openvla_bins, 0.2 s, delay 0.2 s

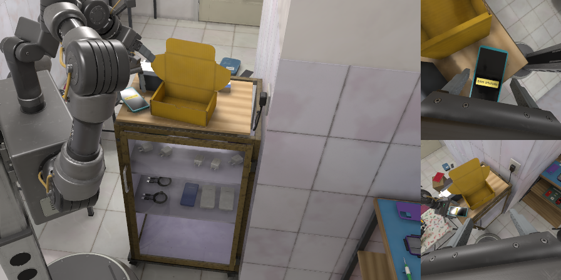R -197 -242 1154, 42 29 86, 78 37 -51, 82. L -301 -180 1597, 16 91 38, -83 34 -45, 90. Base. Camera 1970, 5 -75 -66

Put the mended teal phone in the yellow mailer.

128 128 128 128 128 128 189 128 130 131 128 128 128 208 128 128 128
